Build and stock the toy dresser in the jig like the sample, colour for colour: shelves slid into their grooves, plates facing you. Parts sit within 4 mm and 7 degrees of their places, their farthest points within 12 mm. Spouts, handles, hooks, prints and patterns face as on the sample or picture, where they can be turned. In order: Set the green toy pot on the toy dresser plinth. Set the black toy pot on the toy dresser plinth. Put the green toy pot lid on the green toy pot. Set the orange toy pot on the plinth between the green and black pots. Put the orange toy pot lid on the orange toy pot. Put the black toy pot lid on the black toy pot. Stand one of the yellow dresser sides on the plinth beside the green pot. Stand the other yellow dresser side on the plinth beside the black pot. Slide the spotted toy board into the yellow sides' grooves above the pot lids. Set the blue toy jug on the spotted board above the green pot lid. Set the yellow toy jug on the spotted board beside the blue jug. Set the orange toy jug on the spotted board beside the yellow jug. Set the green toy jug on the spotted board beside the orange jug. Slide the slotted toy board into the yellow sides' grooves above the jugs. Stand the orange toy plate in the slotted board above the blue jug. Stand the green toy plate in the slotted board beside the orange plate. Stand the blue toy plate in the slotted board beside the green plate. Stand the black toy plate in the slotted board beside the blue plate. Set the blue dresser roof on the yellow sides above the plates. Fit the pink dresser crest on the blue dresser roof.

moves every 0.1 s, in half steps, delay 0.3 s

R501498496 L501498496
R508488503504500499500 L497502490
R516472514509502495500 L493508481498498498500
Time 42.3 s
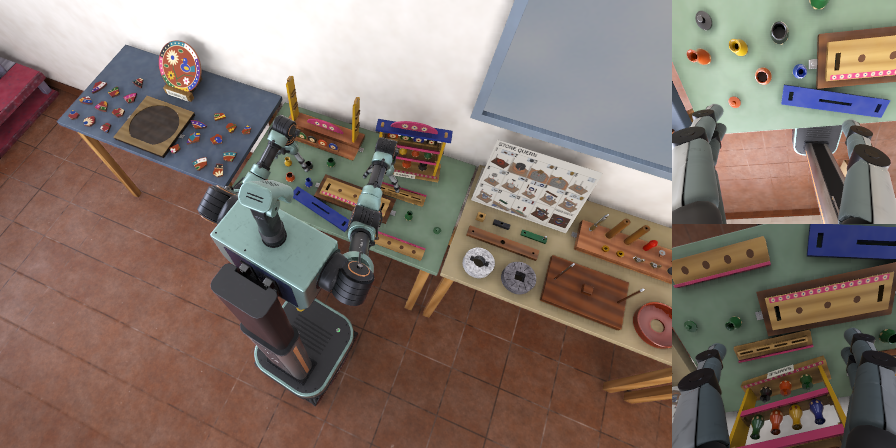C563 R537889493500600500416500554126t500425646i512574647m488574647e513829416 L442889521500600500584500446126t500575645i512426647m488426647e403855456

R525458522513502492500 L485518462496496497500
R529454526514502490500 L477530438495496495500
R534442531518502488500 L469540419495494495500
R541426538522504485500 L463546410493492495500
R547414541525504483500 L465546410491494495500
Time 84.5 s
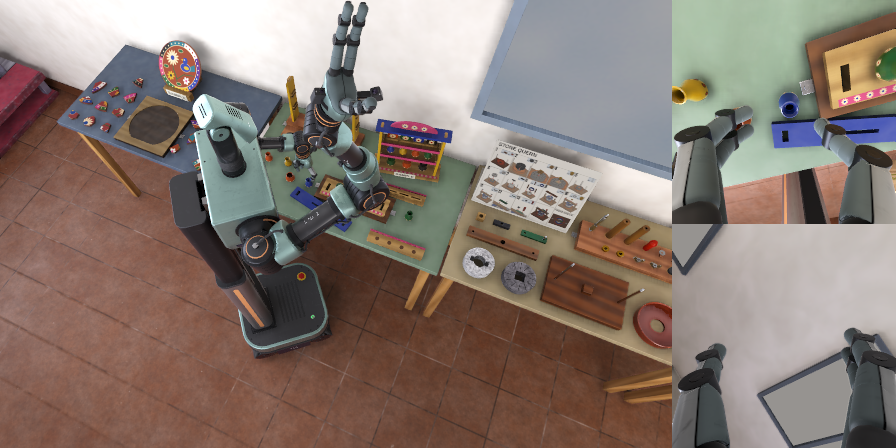C563 R504614377530407477488472595126t500425646i512574647m488574647e511743399 L454922527500600500571500430068t500543646i512458647m488458647e381838508

L453530515
L477524505
L492514499
hold
hold
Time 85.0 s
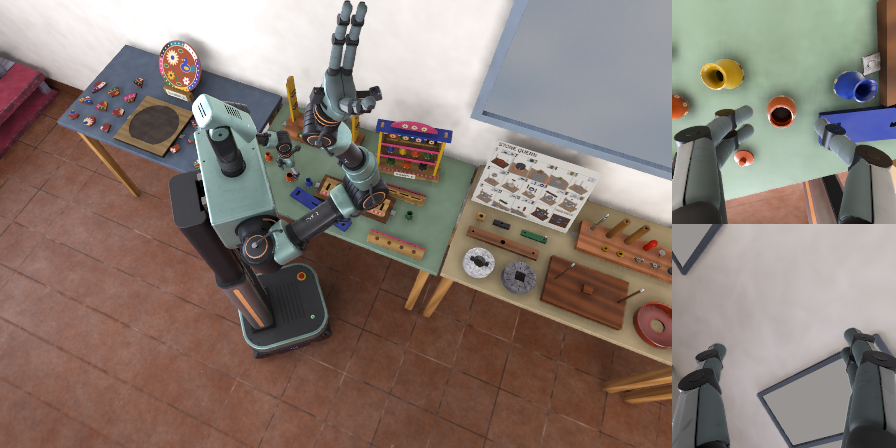C563 R504614377530407477488472595126t500425646i512574647m488574647e511743399 L434931534500600500568500426068t500543646i512458647m488458647e370829514

hold
L500500498500494502500t500496500i500504500m500504500
L500506498500484502500t500495500i500505500m500505500
L502514498500470500500
L501524496500458500500t500497499
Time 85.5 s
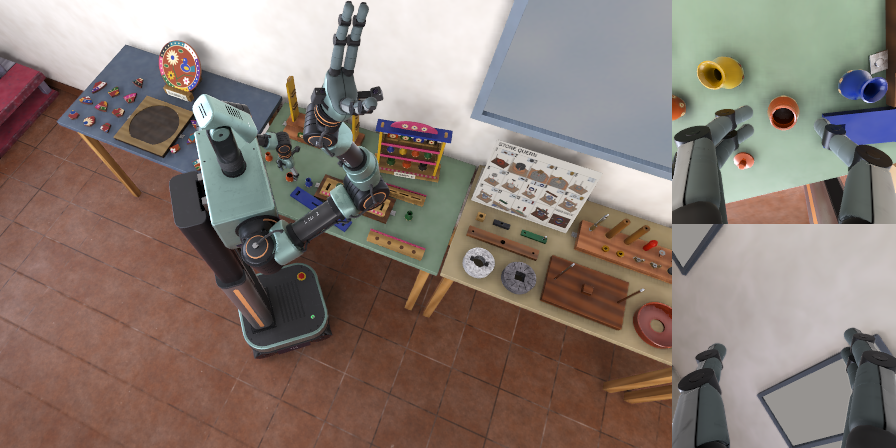C563 R504614377530407477488472595126t500425646i512574647m488574647e511743399 L433932534500600500568500427068t500543646i512458647m488458647e371829514

L501528496500456500500t500490498i500508499m500508499
L500526498500458500500t500499500i500501500m500501500
L498520500502472500500
L498512500502484500500
L498506498
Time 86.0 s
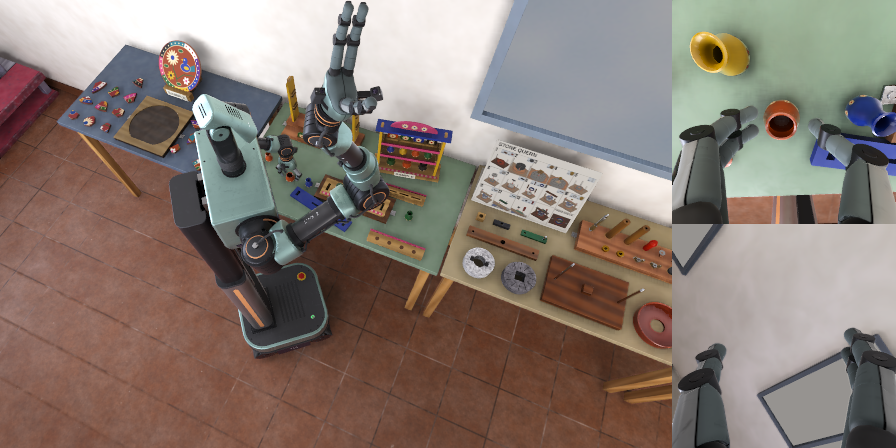C563 R504614377530407477488472595126t500425646i512574647m488574647e511743399 L434937534499600499586500449055t500536645i512464647m488463647e374833511

Lt500501500
L498498498t500501500
hold
Lt500496500i500505500m500504500
Lt500495500m500505500
L498500500t500495500i500505500m500505500
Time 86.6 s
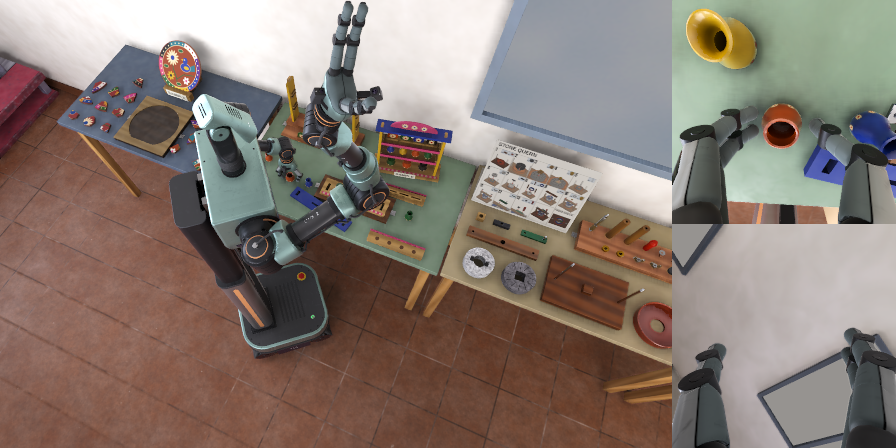C563 R504614377530407477488472595126t500425646i512574647m488574647e511743399 L434941534499600500592501462056t500537646i512464647m488464647e376835509

Lt500495500i500506500m500505500
Lt500495500i500506500m500505500
Lt500495500i500506500m500506500
Lt500495500i500506500m500506500
Lt500495500i500506500m500506500
Lt500499500i500501500m500501500
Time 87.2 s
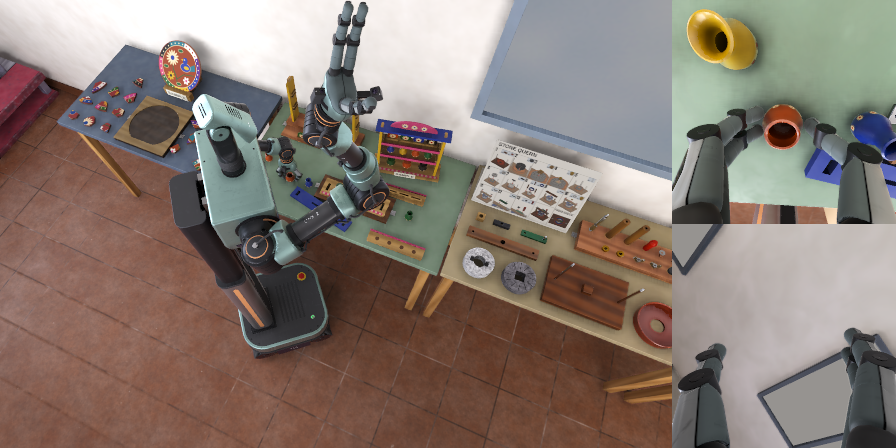C563 R504614377530407477488472595126t500425646i512574647m488574647e511743399 L434941534499600500592501462043t500531646i512471647m488470647e376835509

Lt500495499i500504499m500503499
L500496498t500490497i500507498m500506498
L500484498t500487496i500509497m500509497
L504468499500502500500i500509497
L523448495500508500500i500510497m500509497
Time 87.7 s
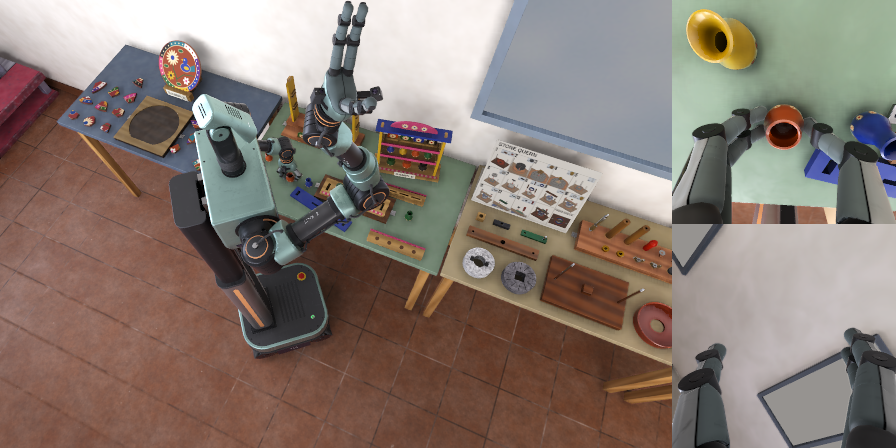C563 R504614377530407477488472595126t500425646i512574647m488574647e511743399 L434941534499600500592501462037t500528646i512474647m488474647e376835509

L548432493500514500500m500509498
L570434488500520500500
L589440483500526500500
L602450476500530500500
L605460473500530498500
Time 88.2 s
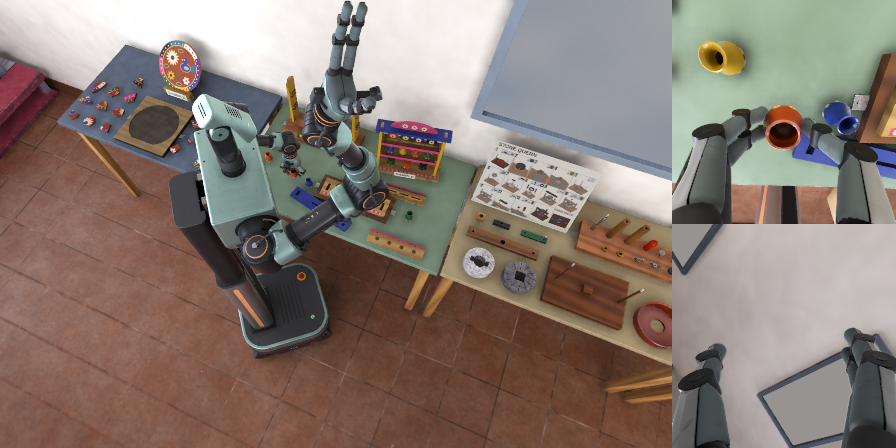C563 R504614377530407477488472595126t500425646i512574647m488574647e511743399 L441929534499600500589501455035t500527645i512475647m488475646e374832512

L603470471500528498500
L604476467500530498500
L606480465498530500500
L604486465500530500500
L605492461500530498500
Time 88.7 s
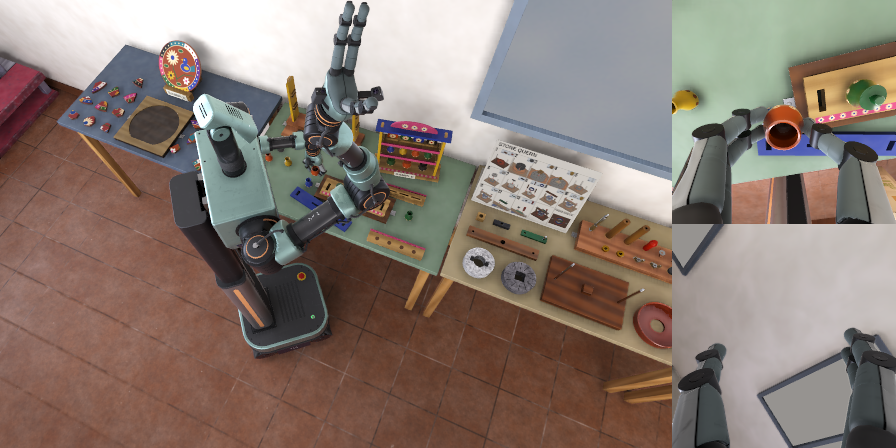C563 R505614377530408477488472595126t500425646i512574647m488574647e511743399 L465919528500600500576500435035t500527645i512475647m488475647e391841507

L603498456500530498500
L596514451500530500500
L587530444500530500500
L567548443502526500500
L543556452502520498500
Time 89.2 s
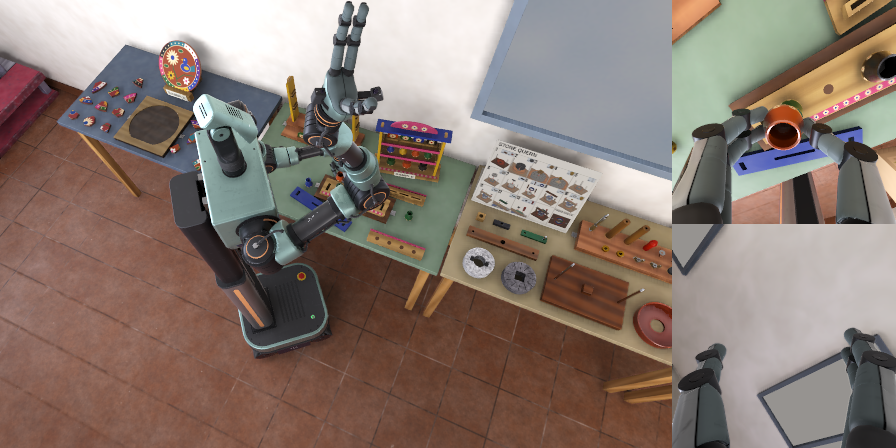C563 R505614377530407477488472595126t500425646i512574647m488574647e511743399 L497917517500600499553499415035t500527645i512475647m488475647e419847495

L521550467500514498500
L507536483
L499518496
hold
L498498500500500500500
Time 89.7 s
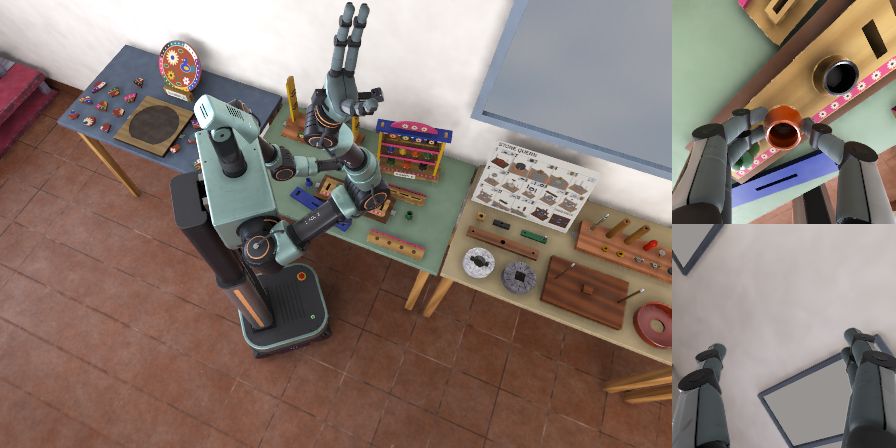C563 R505614377530408476488472595126t500425646i512574647m488574647e511743399 L510930505500600500535500406035t500527645i512475647m488475647e438843486

hold
hold
L496504501502498500500
L494512501502496502500
L496514501
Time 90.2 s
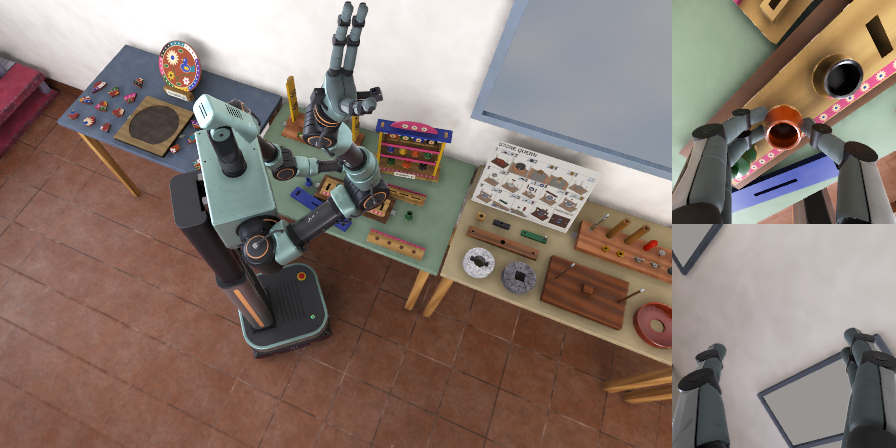C563 R504614377530407477488472595126t500425646i512574647m488574647e511743399 L511932505500600500535500406035t500527645i512475647m488475647e440843486

L498512500
L498506500
hold
hold
L498498500t500491497i500507498m500507498
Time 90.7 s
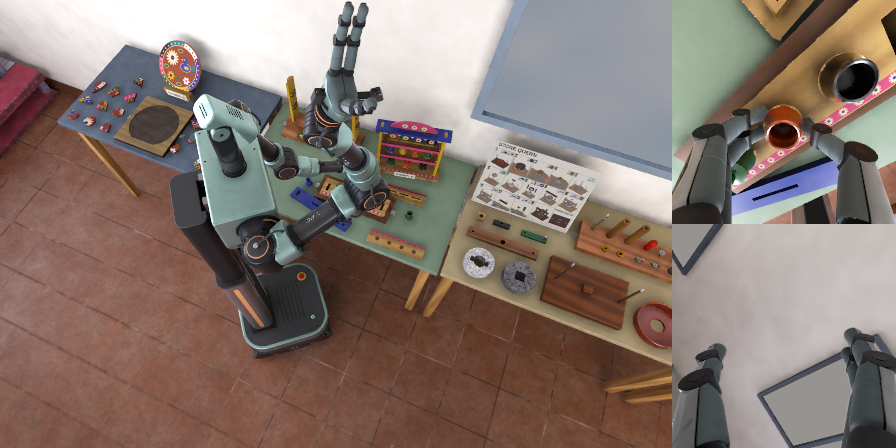C563 R504614377530407477488472595126t500425646i512574647m488574647e511743399 L510935505499600500537501407035t500527645i512475647m488475647e441842486

L498500500t500497499i500502499m500502499
Lt500501500i500499500m500499500
L498496500t500502500i500498500m500498500
L498486500t500503500i500497500m500497500
L498470500t500504500i500496500m500496500
L494452501t500505500i500493500m500494500
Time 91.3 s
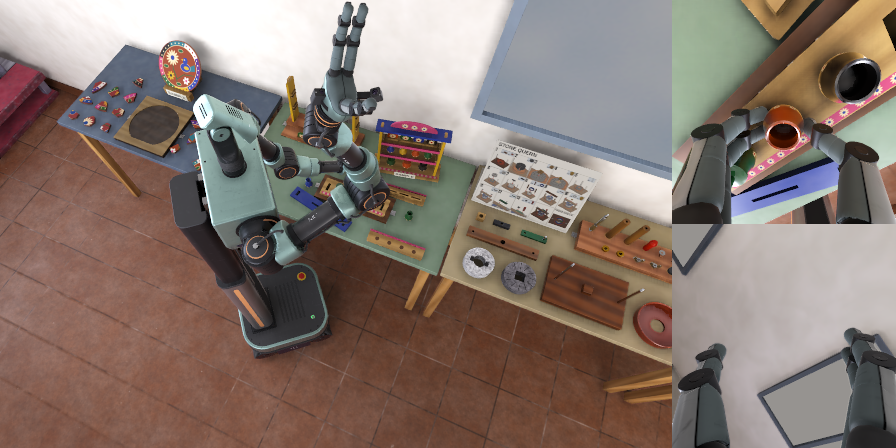C563 R504614377530407477488472595126t500425646i512574647m488574647e511743399 L510935505499600500537501407037t500528645i512474647m488474646e442842486

L487442504i500495500
L463444517500502500500m500497500
L437450529500504502500
L414466536500506502500
L402480534500506500500
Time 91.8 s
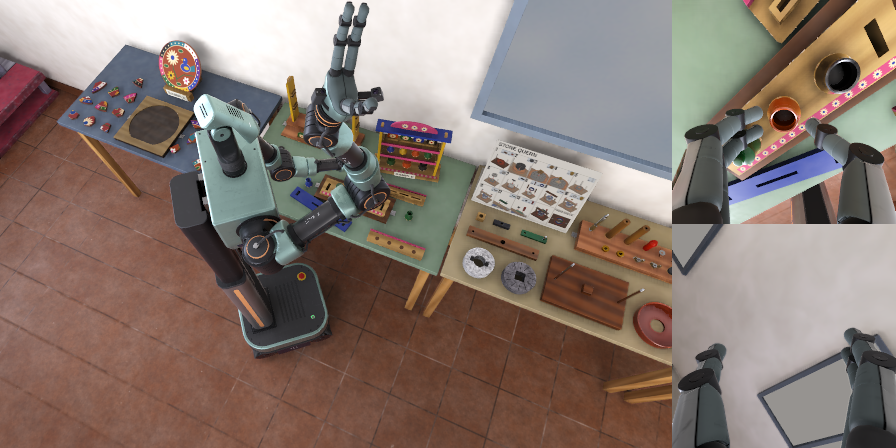C563 R505614377530407477488472595126t500425646i512574647m488574647e511743399 L509927506499600500537501407048t500533645i512468647m488468647e436844485

L395494529500506500500
L396502523500504500500
L398508520500504498500
L396512519500504498500
L394514519500504500500
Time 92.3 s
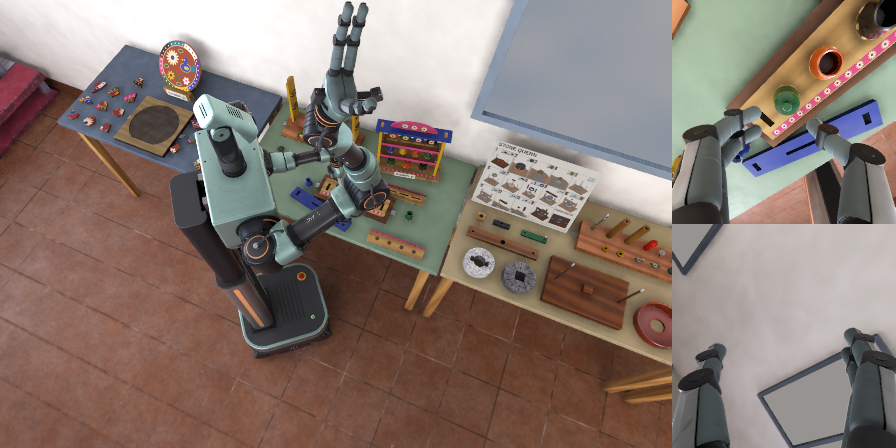C563 R504614377530407477488472595126t500425646i512574647m488574647e511743399 L487919514499600501532501405050t500534645i512467647m488467646e413848491

L394514519500504500500
L396512517500504500500
L394512517500504500500
L398512518500504500500
L396512517
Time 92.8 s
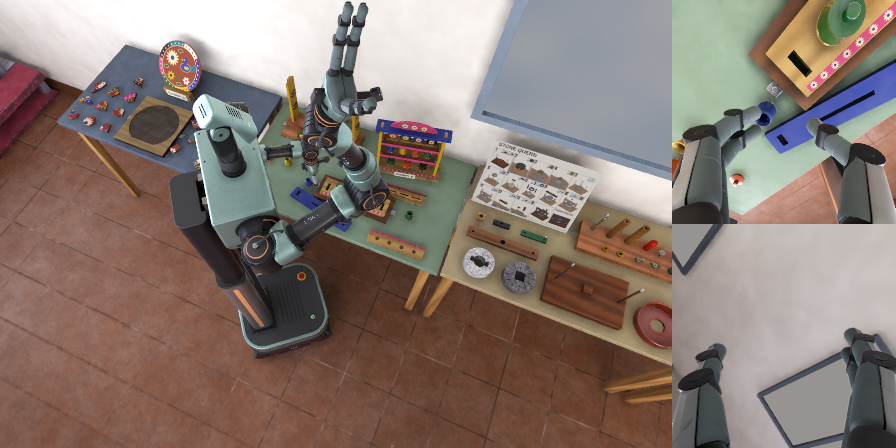C563 R504614377530407477488472595126t500425646i512574647m488574647e511743399 L460922520500600501529501404050t500534645i512467647m488467646e386842499

L396512517500504500500
L396514517
L395516515498504502500
L401516514
L405520515500504500500
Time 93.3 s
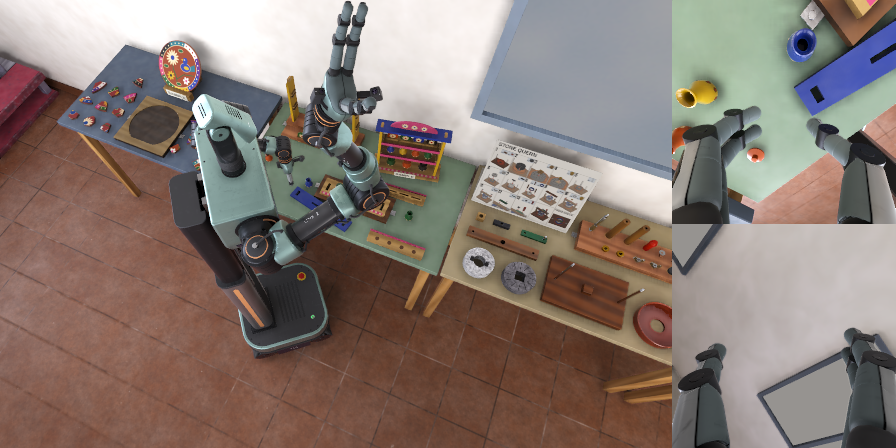C563 R504614377530407477488472595126t500425646i512574647m488574647e511743399 L435925524500600501526501403050t500534645i512467647m488467646e365827510

L420524511
L447526506
L474524500
L492514497
L498504498
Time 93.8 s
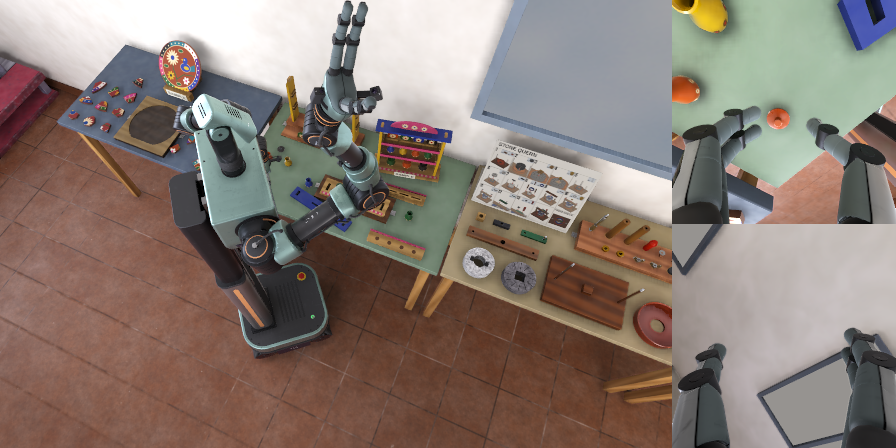C563 R504614377530407477488472595126t500425646i512574647m488574647e511743399 L407931529500600500522500403050t500534645i512467647m488467646e355814516

hold
hold
L500504498500502500500t500497500i500504500m500503500
L500514498t500494499i500505499m500504499
L499524496t500497500i500503500m500503500
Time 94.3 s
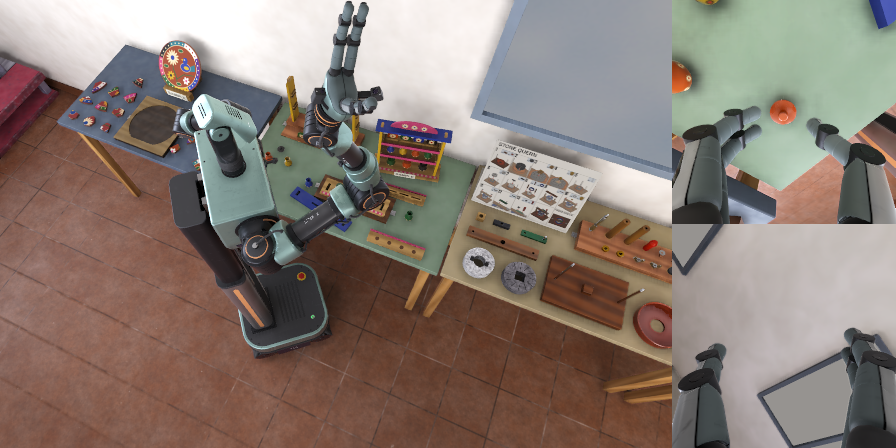C563 R504614377530407477488472595126t500425646i512574647m488574647e511743399 L403935529500600500522500403050t500534645i512467647m488467646e355815514

L499530496t500492498i500506499m500506499
L500526498t500501501i500500501m500501501
L498518498i500499500
Lt500503501
L498502498m500499500
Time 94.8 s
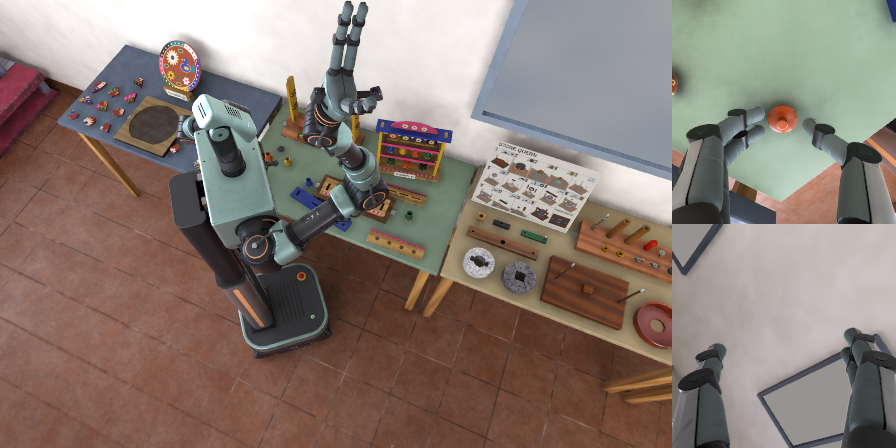C563 R504614377530407477488472595126t500425646i512574647m488574647e511743399 L404941529499600500522500402039t500528645i512472646m488472646e357820511

Lt500501500
Lm500498500
Lt500496500i500503500m500503500
Li500504500m500504500
Lt500495500
Lt500495500i500504500m500504500
Lt500495500i500504500m500504500
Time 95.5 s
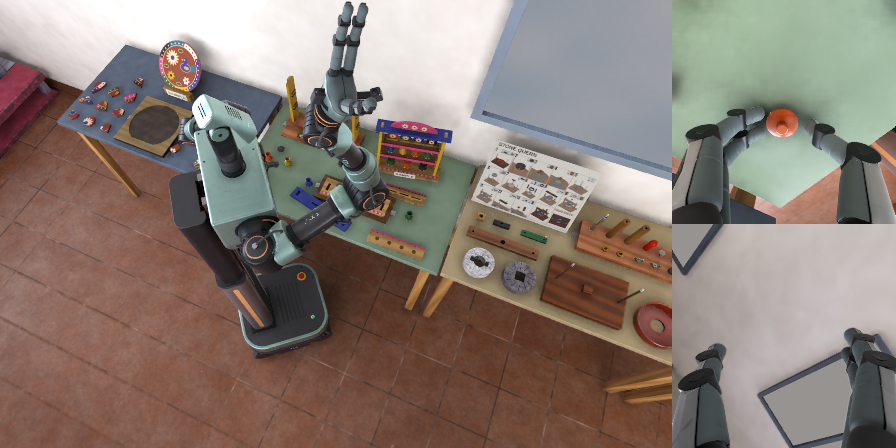C563 R504614377530407477488472595126t500425646i512574647m488574647e511743399 L404942529499600500521500402040t500529645i512471646m488472646e358822509

Lt500495500m500504501
Lt500495500i500504501m500504501
Lt500495500i500504501m500504501
Lt500500499i500504500m500499500
Lt500496499i500501499m500502499
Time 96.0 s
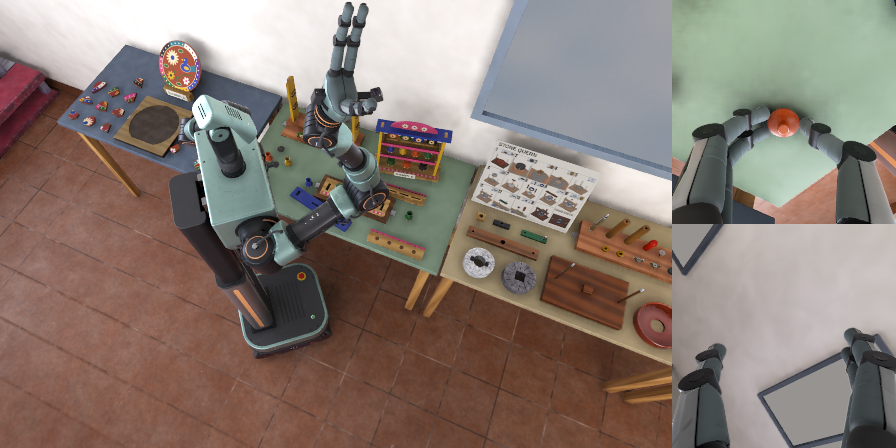C563 R504614377530407477488472595126t500425646i512574647m488574647e511743399 L404942529500600499522499402031t500525646i512477646m488477646e358822509

Lt500493498i500503499m500504499
Lt500490497i500504498m500506498
Li500505499
Lt500492498
L498500500
L498488500
L502474498
L523458493
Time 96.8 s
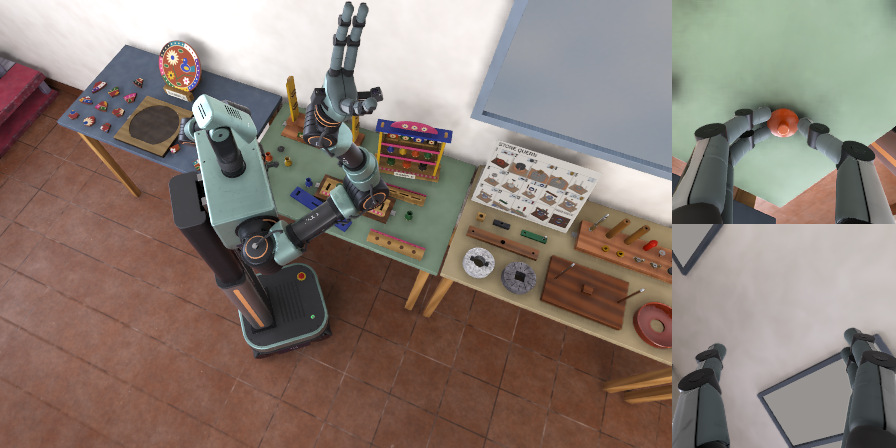C563 R504614377530407477488472595126t500425646i512574647m488574647e511743399 L404942529499600500521500402028t500524645i512478646m488478646e358822509

L550452489500498500500
L575454483
L596460480500496500500
L604464479498496500500
L606466479498496498500
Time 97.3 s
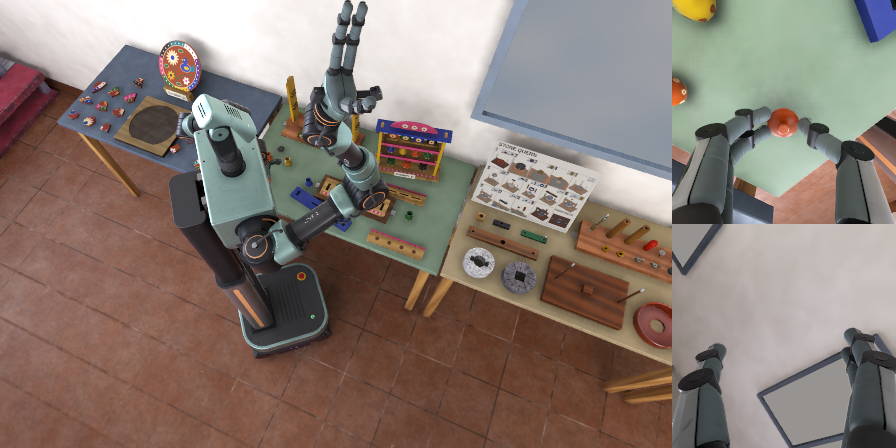C563 R504614377530407477488472595126t500425646i512574647m488574647e511743399 L409935528499600500522500402028t500524645i512478646m488478646e357819513

L602466476498496498500
L600466476498496498500
L604464479498496498500
L600466480500496498500
L604464479500494498500
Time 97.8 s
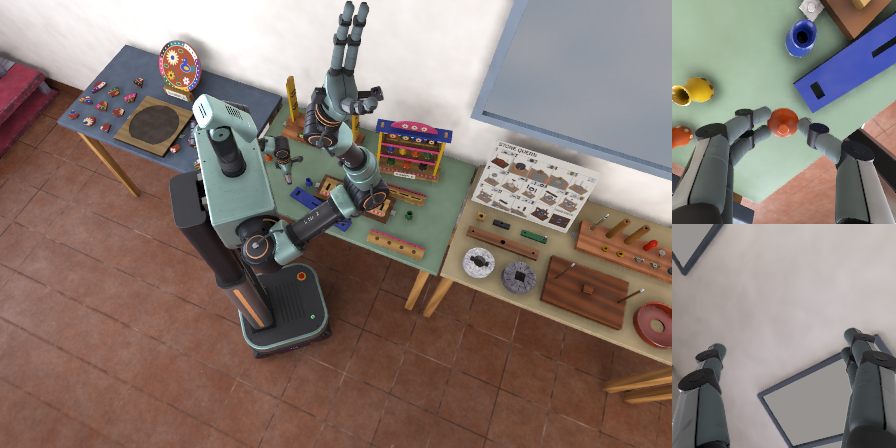C563 R505614377530407477488472595126t500425646i512574647m488574647e511743399 L436925523500600499525499403028t500524645i512478646m488478646e367829509

L604468479500494498500
L604474477500494500500
L607478475500494500500
L605488473500496500500
L604498469500498502500
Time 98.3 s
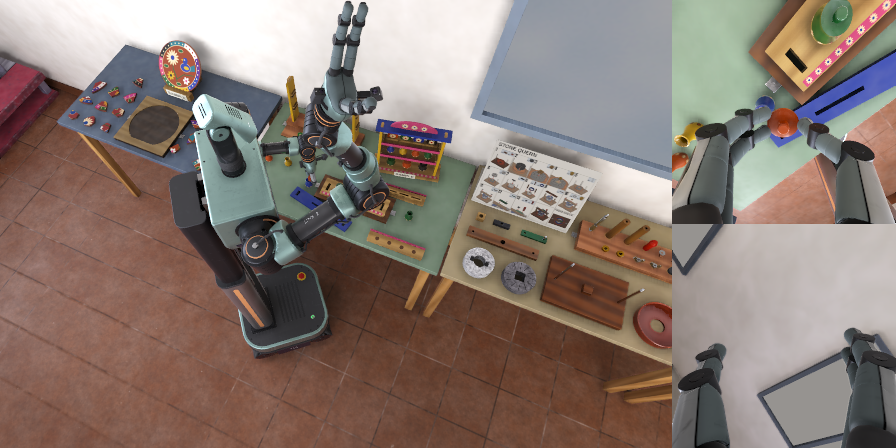C563 R504614377530407477488472595126t500425646i512574647m488574647e511743399 L464917518502600498530498405028t500524645i512478646m488478646e387842500

L602510468502498502500
L600520468502496502500
L589530470
L579536473502498500500
L547536483504498499500
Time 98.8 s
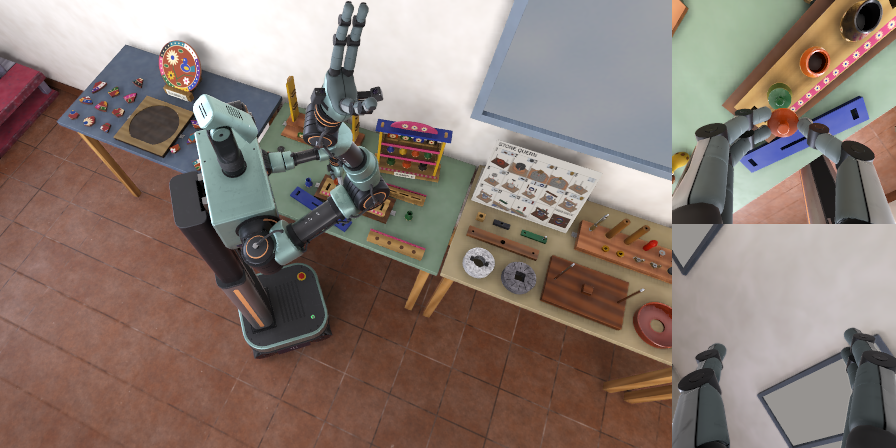C563 R504614377530407477488472595126t500425646i512574647m488574647e511743399 L493915511500600498533498406028t500524645i512478646m488478646e417848489

L520530491
L502518498
hold
hold
hold
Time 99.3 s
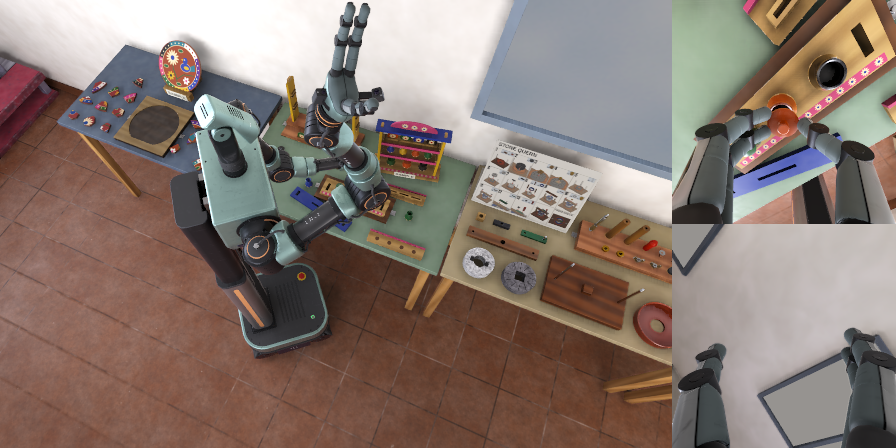C563 R505614377530408477488472595126t500425646i512574647m488574647e511743399 L510924505499600500535500406028t500524645i512478646m488478646e436844485

L496506499500500498500
L494512501501500496500
L494514501
L498512502i500506498m500506499
hold
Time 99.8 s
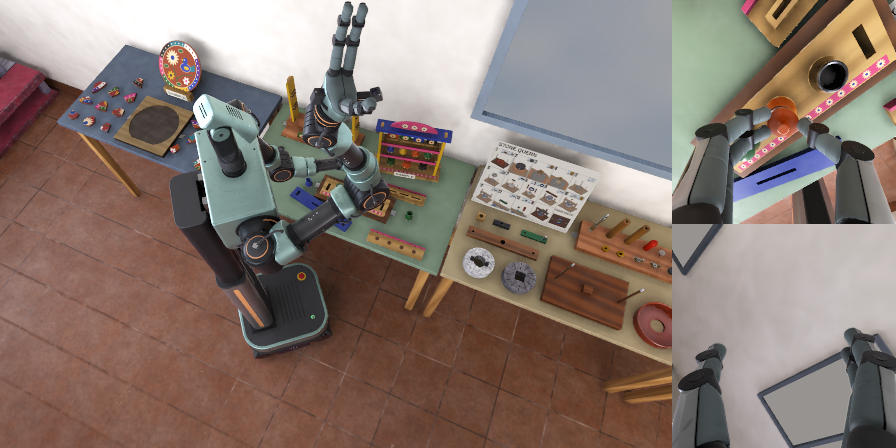C563 R504614377530407477488472595126t500425646i512574647m488574647e511743399 L510926505500600500535500406028t500524645i512478646m488478646e437844485

L498500500
hold
hold
L498500500t500496499i500503499m500503499
Lt500499500i500501500m500501500
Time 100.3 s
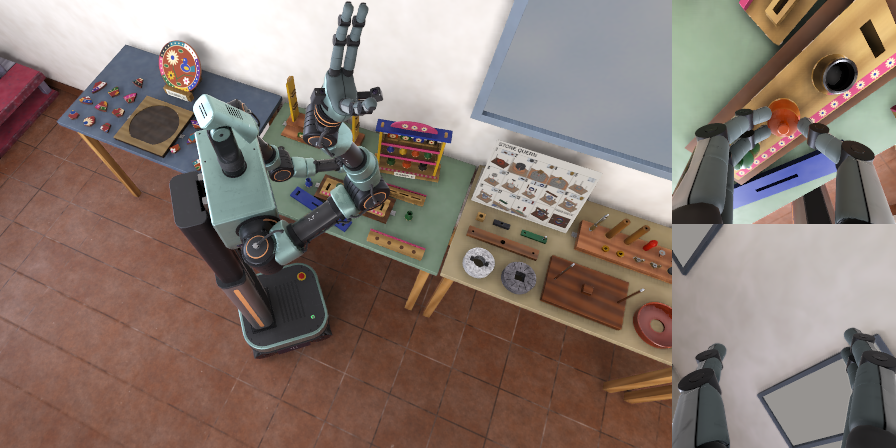C563 R504614377530407477488472595126t500425646i512574647m488574647e511743399 L510929506502600500535500406028t500524645i512478646m488478647e436844485

Lt500502500i500498500m500498500
L498498500t500503500i500497500m500497500
L498486500t500504500i500496500m500496500
L498470500t500505500i500494500m500494500
L495454503
L486448512500502500500
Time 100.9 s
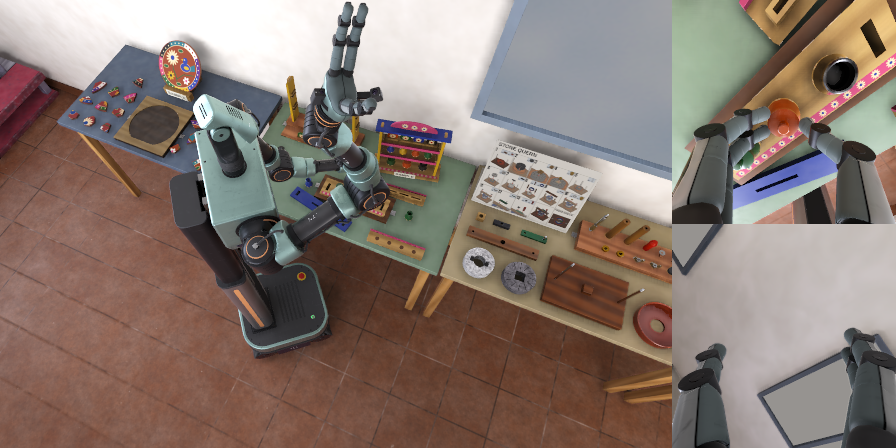C563 R504614377530407477488472595126t500425646i512574647m488574647e511743399 L510929506502600500535500406032t500526646i512477646m488477647e436844485

L463458533498504500500
L442472554496508499500
L425486570496510501500
L421496573496512501500
L416502575498512502500
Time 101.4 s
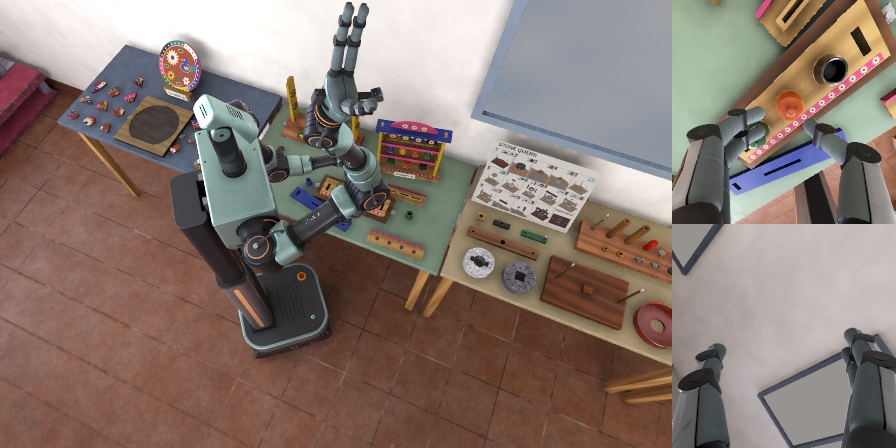C563 R505614377530407477488472595126t500425646i512574647m488574647e511743399 L508919508502600500535500406042t500531646i512471646m488471647e430846487

L419506571500510502500
L417508571500510502500
L417510571500510500500
L417510571500512500500
L417510569500512502500
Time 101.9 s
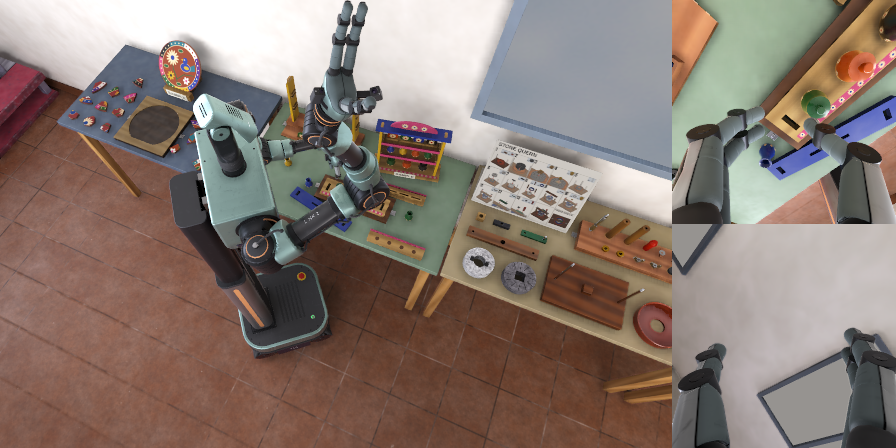C563 R504614377530407477488472595126t500425646i512574647m488574647e511743399 L486918528501600497525497403043t500531646i512471646m488471647e412845503

L415510569500510502500
L415510569500510500500
L416510567500510500500
L413510568502510502500
L416510565502510500500
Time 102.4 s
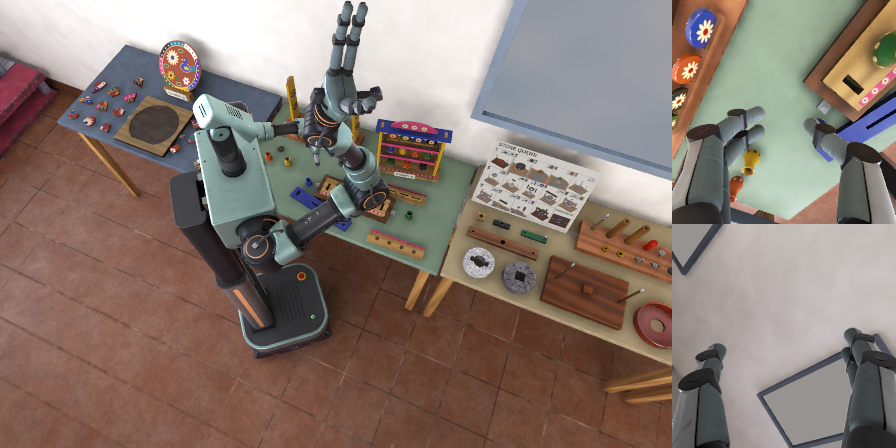C563 R504614377530407477488472595126t500425646i512574647m488574647e511743399 L464921547499600497515497401043t500531646i512471646m488471647e395836520

L414512562502512500500
L411516558502512500500
L409520554502512498500
L419528545503510496500
L430534534504508499500
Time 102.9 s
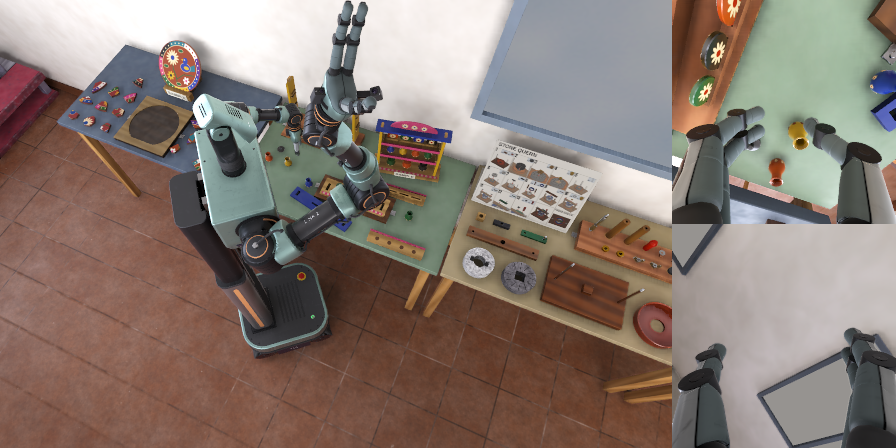C563 R504614377530407477488472595126t500425646i512574647m488574647e511743399 L441925566499600498505498400043t500531646i512471646m488471647e384825530

L453534519
L479528505502502500500
L492516497
hold
hold
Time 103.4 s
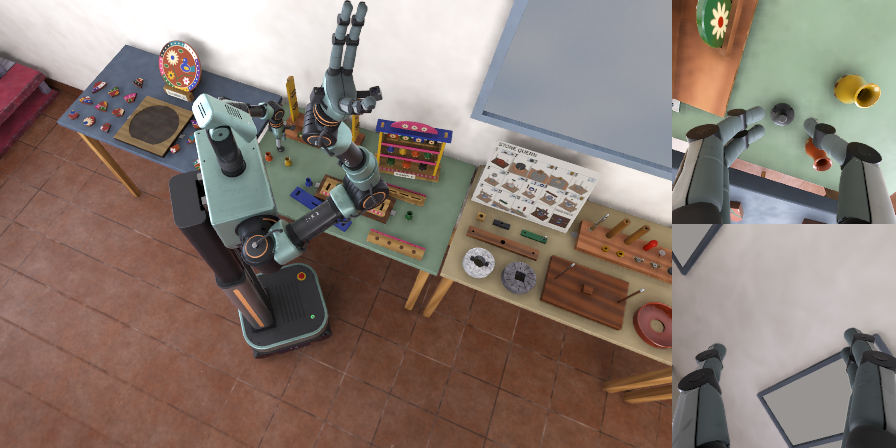C563 R504614377530407477488472595126t500425646i512574647m488574647e511743399 L421933577500600500497500400043t500531646i512471646m488471647e382822532

hold
hold
hold
L496504497
L494512497
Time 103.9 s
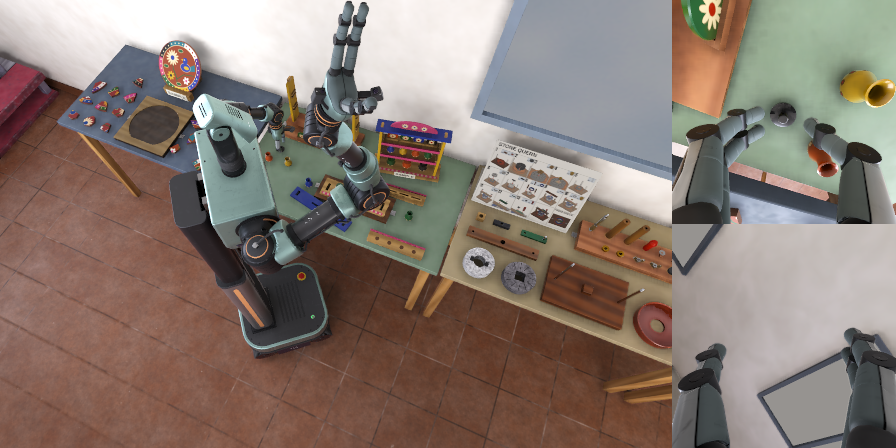C563 R504614377530407477488472595126t500425646i512574647m488574647e511743399 L421935577500600500496500400043t500531646i512471646m488471647e383824531

L496522499
L498530500
L498524498
L499516496
hold
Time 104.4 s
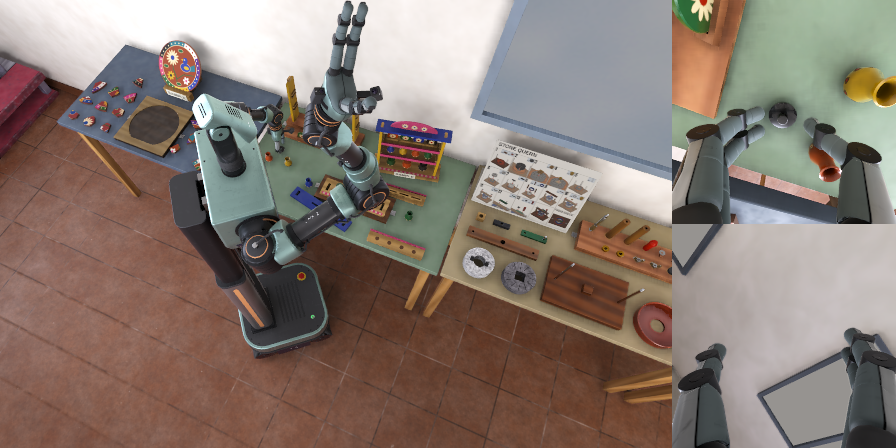C563 R504614377530407477488472595126t500425646i512574647m488574647e511743399 L420938577500600500496500400043t500531646i512471646m488471647e385826529

L499502496
hold
hold
Lt500496500i500503500m500504500
Lt500495500i500504500m500505500
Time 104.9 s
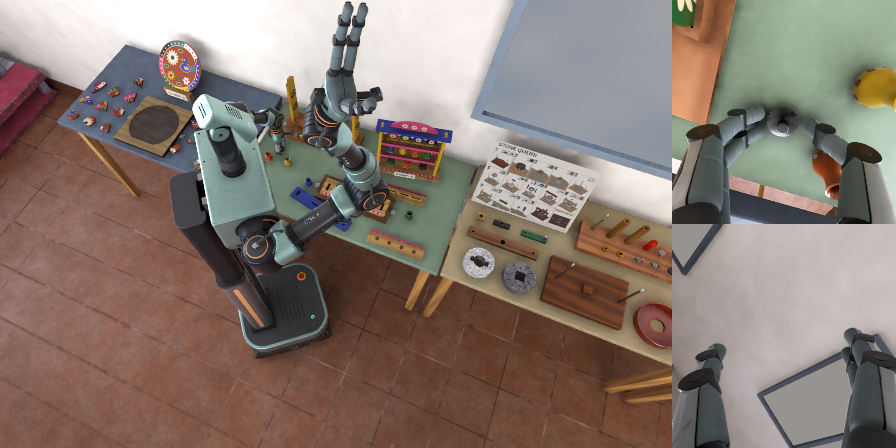C563 R504614377530407477488472595126t500425646i512574647m488574647e511743399 L420942577499600500496500400043t500531646i512471646m488470646e390829528

hold
Lt500495500i500504500m500505500
Lt500495500i500504500m500505500
Lt500495500i500504500
Lt500494499i500504500m500505500
Li500504500m500504500
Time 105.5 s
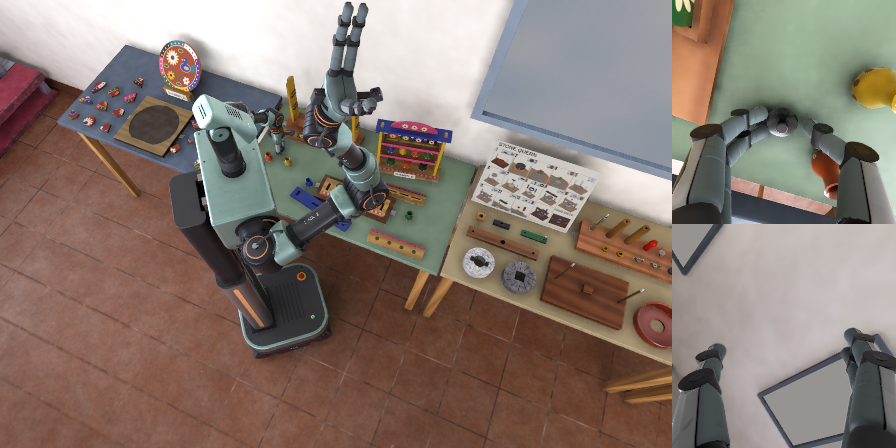C563 R504614377530407477488472595126t500425646i512574647m488574647e511743399 L420942577499600500496500400036t500528646i512475646m488475646e390829528

Lt500499499i500504500m500505500
Lt500497499i500501500m500501500
Lt500493498i500502499m500503499
Lt500490498i500503499m500503499
hold
Li500504499m500504499
L498500500m500505499
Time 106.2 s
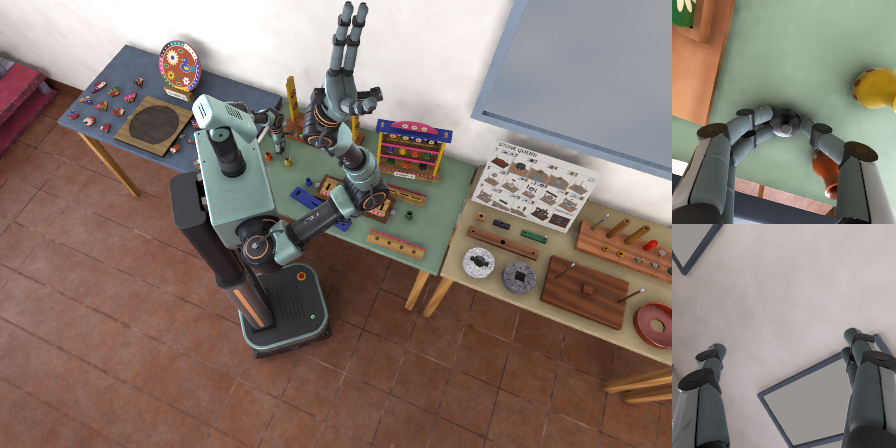C563 R504614377530407477488472595126t500425646i512574647m488574647e511743399 L420942577499600500496500400030t500527646i512480646m488480646e390829528

L498488500
L502472500500502498500
L523458495500508498500
L546450487498516500500
L572452474498524500500
L592460465498530500500
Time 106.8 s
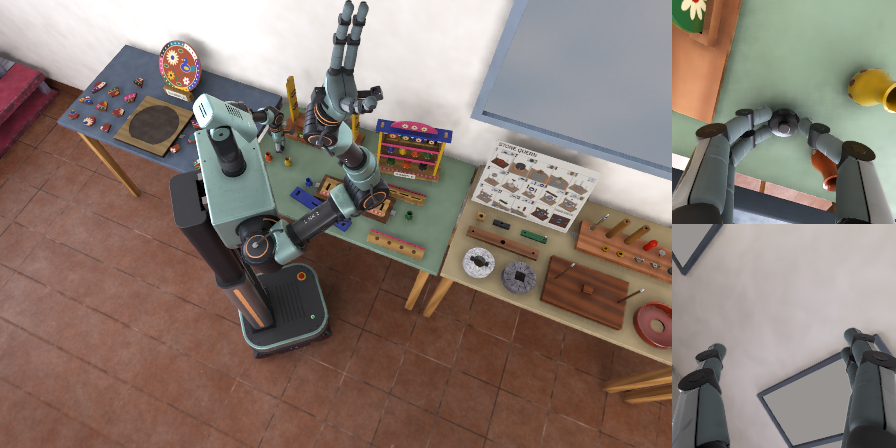C563 R504614378530407477488472595126t500425646i512574647m488574647e511743399 L421939577500600500495500400029t500525645i512479646m488479647e387827529

L599472456498534502500
L596478451500534502500
L593482443500534500500
L588484438498532498500
L588486434498532498500
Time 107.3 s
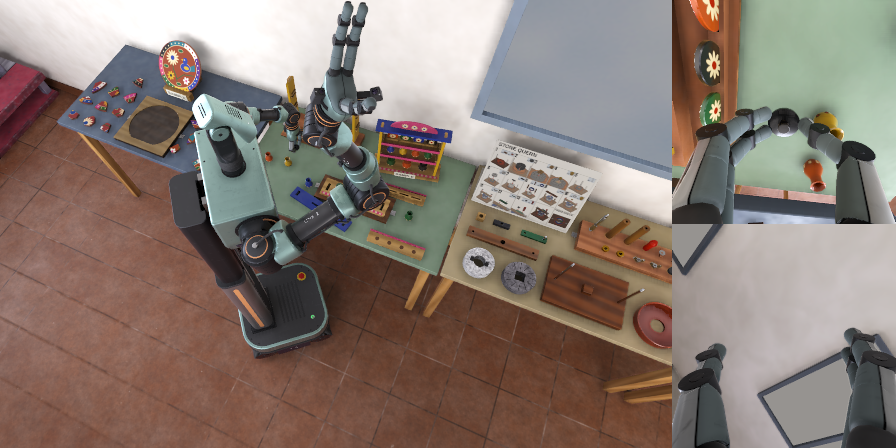C563 R504614377530407477488472595126t500425646i512574647m488574647e511743399 L443929569499600498469498405029t500524645i512479646m488479647e388827529

L587486432500532500500
L587486432500532500500
L587486432500532498500
L587486432500532498500
L587484432498532500500
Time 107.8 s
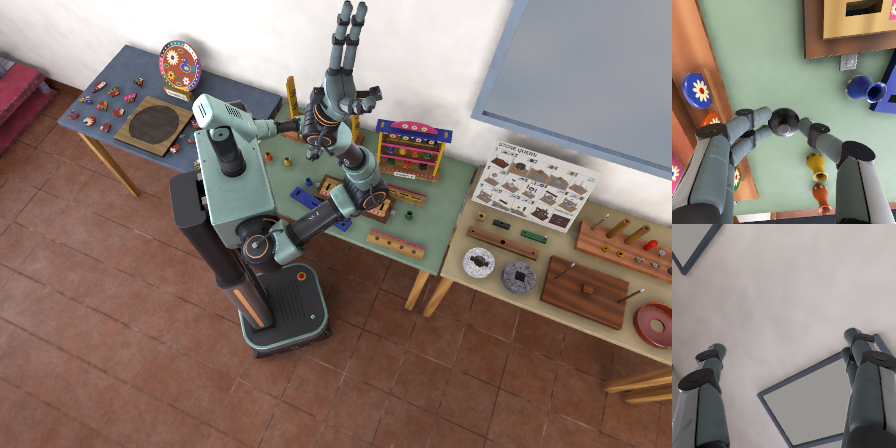C563 R504614377530407477488472595126t500425646i512574647m488574647e511743399 L467926552499600498442498419029t500524645i512479646m488479647e400837520

L584482433498534500500
L584480433498534500500
L583482431500532500500
L583482429500532498500
L582484425500534498500
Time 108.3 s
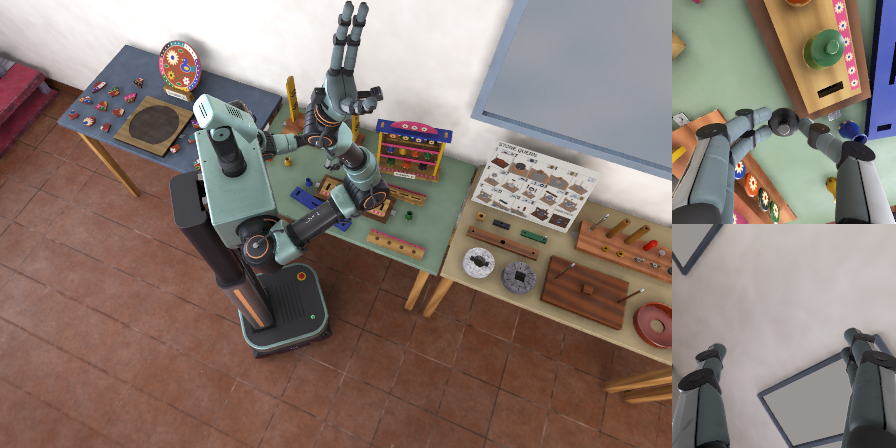C563 R504614377530407477488472595126t500425646i512574647m488574647e511743399 L489922536499600497422498438029t500524645i512479646m488479647e418843507

L580488423500534500500
L577494418502534498500
L571502417502532498500
L560514422502530498500
L546522432503526496500
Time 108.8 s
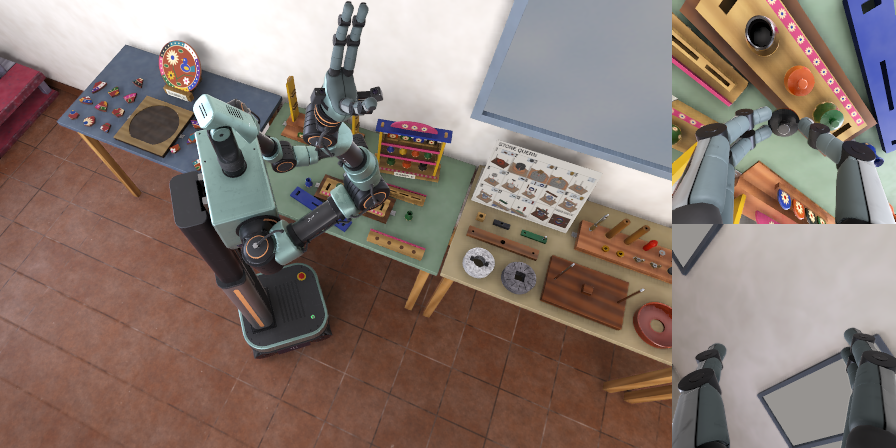C563 R504614377530407477488472595126t500425646i512574647m488574647e511743399 L511919517499600497406498465029t500524645i512479646m488479647e438842494

L529526452503516496500
L512524475502508498500
L501514492
hold
hold
